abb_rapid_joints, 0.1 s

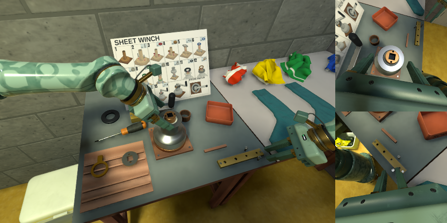R joints 87 72 -96 103 -81 61 -83, 469 -292 840, 8 57 -82, 99 -14 -1, 24. L joints 103 41 -101 110 -106 50 -12, 522 52 928, 24 -57 -79, -93 -38 -1, 92. Torso joints 260. Base. Head 6 46. Camera 179 8 1296, 70 7 -72, 10 -100 0
T_ROB_R: MoveAbsJ [86.9,72.3,-96.4,102.5,-81.4,61.5,-82.8], vmax, fine, tool0;
T_ROB_R: g_MoveTo 23.9;
T_ROB_L: MoveAbsJ [102.5,40.9,-100.6,109.6,-106.5,49.6,-11.6], vmax, fine, tool0;
T_ROB_L: g_MoveTo 92.3;
Set_torso [260.2];
Set_base [0.0,0.0,0.0];
Set_head [5.7,45.7];

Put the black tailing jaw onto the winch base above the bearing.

T_ROB_R: MoveAbsJ [86.9,72.3,-96.4,102.5,-81.4,61.5,-82.7], vmax, fine, tool0;
T_ROB_L: MoveAbsJ [102.9,44.9,-99.8,109.0,-101.0,51.1,-19.6], vmax, fine, tool0;
T_ROB_L: g_MoveTo 92.2;
Set_head [5.8,45.7];
